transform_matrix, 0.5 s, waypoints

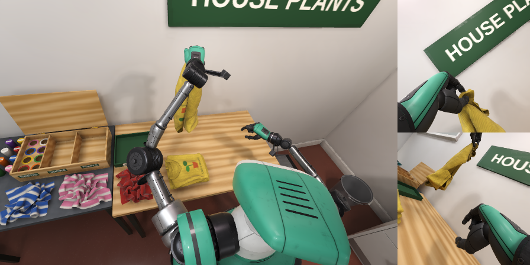R 524 -230 196, 53 41 -74, 58 46 67, 21, tips 15 22 124, 15 72 125, 7 43 74, -10 41 66, -22 39 60. L 645 58 574, 65 -18 -74, -72 18 -67, 0, tips 16 -43 122, 16 -59 124, 7 -45 62, -10 -43 56, -22 -42 51. Base. Camera -28 277 971, 60 -24 -76, -26 -96 10
right matrix: -0.613 0.582 0.535 0.524 0.790 0.456 0.410 -0.230 -0.005 0.673 -0.739 0.196; gripper: 0.021; thumb: 0.015 0.022 0.124; index: 0.015 0.072 0.125; middle: 0.007 0.043 0.074; ring: -0.010 0.041 0.066; little: -0.022 0.039 0.060
left matrix: -0.254 -0.719 0.647 0.645 -0.967 0.183 -0.176 0.058 0.008 -0.670 -0.742 0.574; gripper: 0.000; thumb: 0.016 -0.043 0.122; index: 0.016 -0.059 0.124; middle: 0.007 -0.045 0.062; ring: -0.010 -0.043 0.056; little: -0.022 -0.042 0.051
base: 0.000 0.000 0.000

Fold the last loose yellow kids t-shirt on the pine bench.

right matrix: -0.613 0.581 0.535 0.524 0.790 0.453 0.414 -0.234 -0.002 0.676 -0.737 0.195; middle: 0.007 0.043 0.073; ring: -0.010 0.041 0.065; little: -0.021 0.039 0.059
left matrix: -0.253 -0.719 0.648 0.644 -0.968 0.186 -0.171 0.052 0.002 -0.670 -0.742 0.574; thumb: 0.019 -0.069 0.108; index: 0.022 -0.031 0.110; ring: -0.011 -0.043 0.056; little: -0.021 -0.041 0.052
base: -0.007 -0.106 -0.004
